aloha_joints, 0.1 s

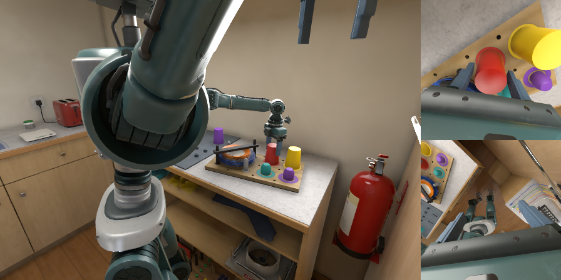R joints 157 39 -121 94 -41 104 -133, 360 -209 1374, 0 0 -100, 0 -100 0, 110. L joints 67 30 -72 60 70 -85 30, 583 245 925, 1 0 -100, 4 -100 1, 67. Torso joints 490. Base. Camera 53 -538 1341, 25 89 -37, 96 -28 -2
[1.172, 0.529, -1.252, 1.055, 1.221, -1.485, 0.525, 0.61, 2.745, 0.683, -2.105, 1.645, -0.707, 1.823, -2.315, 1.00, 0.490, 0.000, 0.000, 0.000]

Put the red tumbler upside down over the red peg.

[1.172, 0.529, -1.252, 1.056, 1.221, -1.485, 0.526, 0.70, 2.745, 0.683, -2.105, 1.645, -0.707, 1.823, -2.315, 1.00, 0.490, 0.000, 0.000, 0.000]
